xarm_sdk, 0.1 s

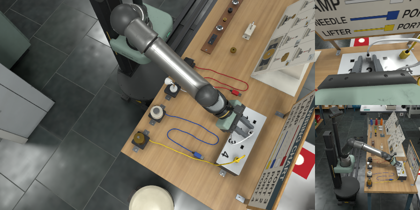R 711 -263 82, 83 0 -55, 0 -100 0, 30. Base. Camera 587 -573 942, -23 25 -94, 85 52 -7
arm.set_servo_cartesian([710.9, -263.4, 81.6, 179.6, -56.3, 0.5])
arm.set_gripper_position(230)
base.move(0.0, 0.0, 0.0)

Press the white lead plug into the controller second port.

arm.set_servo_cartesian([710.3, -264.6, 81.2, 179.9, -56.3, 0.3])
base.move(-0.1, -0.1, 0.0)
